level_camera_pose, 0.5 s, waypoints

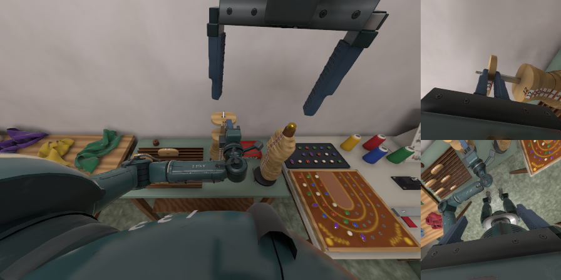R 67 93 170, 0 100 0, 95 0 -32, 110. L 74 361 434, -2 -1 100, 0 100 1, 14. Base. Head 18 46. Camera 1433, 0 72 69, 100 0 0
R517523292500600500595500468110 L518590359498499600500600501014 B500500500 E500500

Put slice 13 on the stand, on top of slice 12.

R517523293 L519605359498499600500600501009
